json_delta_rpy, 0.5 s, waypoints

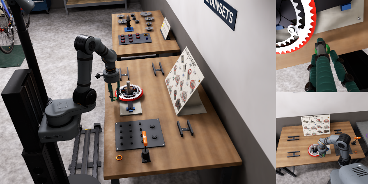R 355 253 66, 0 1 -100, 50 -87 -1, 37. Base. Camera 455 -1169 1070, 3 82 -57, 100 -8 -5

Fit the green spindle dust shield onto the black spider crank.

{"arm": {"position": {"x": 89.5, "y": 82.1, "z": 81.2}, "rotation": {"roll": -0.1, "pitch": -0.1, "yaw": 0.1}, "grip": 0.26}}
